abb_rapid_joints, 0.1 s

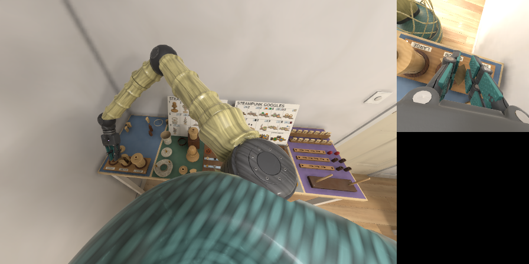R joints 98 24 46 84 -31 -52 -101, 733 -28 111, -36 44 -82, 82 57 -5, 20. Torso joints 807. Base. Camera 97 -59 848, 38 -47 -79, -78 -63 0
MoveAbsJ [97.8,23.8,46.2,83.9,-30.8,-51.9,-100.9], vmax, fine, tool0;
g_MoveTo 20.4;
Set_torso [807.3];
Set_base [0.0,0.0,0.0];

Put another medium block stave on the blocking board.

MoveAbsJ [97.7,23.9,46.1,84.0,-30.9,-51.8,-101.0], vmax, fine, tool0;
g_MoveTo 13.9;
Set_base [0.1,0.0,0.0];
